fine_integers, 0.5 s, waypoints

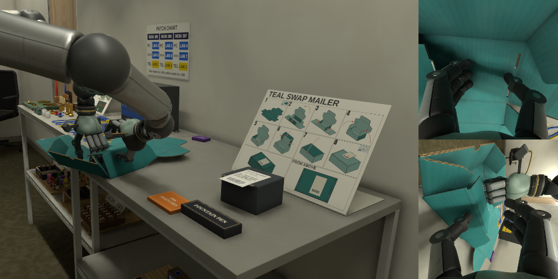R 537 -51 98, -8 91 -40, -4 40 92, 59, tips 0 -39 145, 23 37 146, 0 37 146, -23 37 146. L 497 93 20, 0 -1 -100, -34 94 -1, 58, tips 0 39 145, 23 -37 147, 0 -37 147, -23 -37 147. Base. Camera 82 -1060 367, 61 76 -22, 78 -62 4
53740,-5068,9811,1183,-25833,-16966,5862,0,-3920,14485,2303,3733,14640,0,3712,14637,-2303,3719,14629,49736,9341,2043,5383,-30944,108,5799,0,3869,14508,2303,-3672,14673,0,-3700,14669,-2303,-3666,14661,0,0,0

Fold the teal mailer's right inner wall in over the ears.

55012,-9904,8811,1214,-24815,-18195,5500,0,-3480,14480,2303,3780,14663,0,3747,14660,-2303,3751,14652,49694,9438,957,5385,-30877,-174,6582,0,4023,14562,2303,-4272,14774,0,-4297,14768,-2303,-4256,14761,5,-7,0
